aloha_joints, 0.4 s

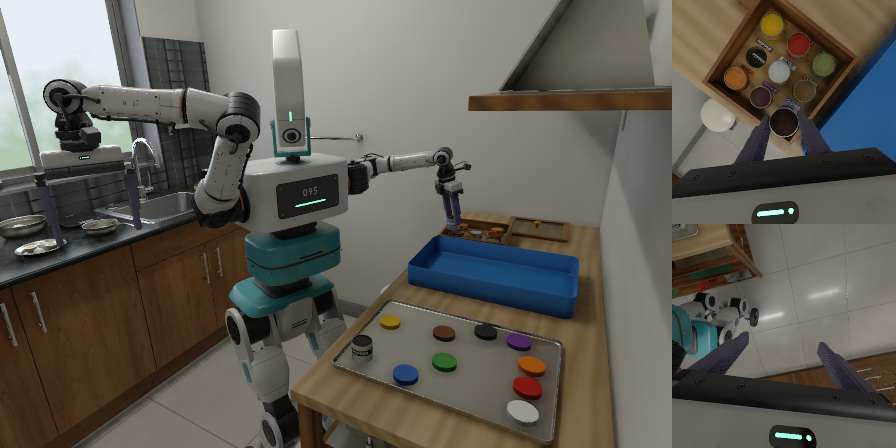R joints 136 -4 65 107 38 97 63, 138 -506 359, 0 0 -100, 0 -100 0, 128. L joints 97 133 -86 109 -100 90 -138, 137 675 116, 10 21 -97, 92 -38 1, 49. Torso joints 332. Base. Camera 1034 -586 614, -76 57 -32, 61 79 -3
[1.698, 2.330, -1.497, 1.903, -1.748, 1.579, -2.411, 0.38, 2.369, -0.072, 1.133, 1.861, 0.663, 1.694, 1.104, 1.00, 0.332, 0.000, 0.000, 0.000]

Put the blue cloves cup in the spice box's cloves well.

[1.708, 2.334, -1.567, 1.909, -1.779, 1.524, -2.400, 0.34, 2.368, -0.073, 1.132, 1.861, 0.662, 1.695, 1.104, 1.00, 0.332, 0.000, 0.000, 0.000]
